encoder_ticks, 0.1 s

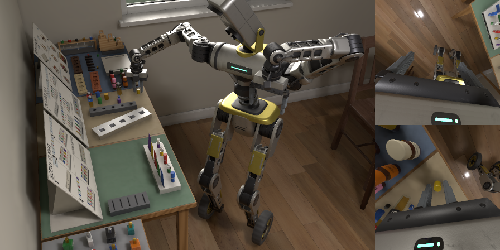R joints 97 136 -117 93 -97 69 112, 42 -629 822, 0 0 -100, -47 88 0, 28. L joints -16 136 44 111 138 -90 46, 337 222 1190, 0 0 -100, 0 -100 0, 110. Torso joints 419. Base. Camera 1532 627 2015, -68 -43 -60, -53 85 0
3157,3597,717,3111,939,2829,3326,28,1867,3600,2546,3308,3618,1026,2566,110,419,0,0,2048

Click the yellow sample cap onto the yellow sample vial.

3157,3597,717,3111,939,2829,3326,0,1867,3600,2546,3308,3618,1026,2566,110,419,0,0,2048
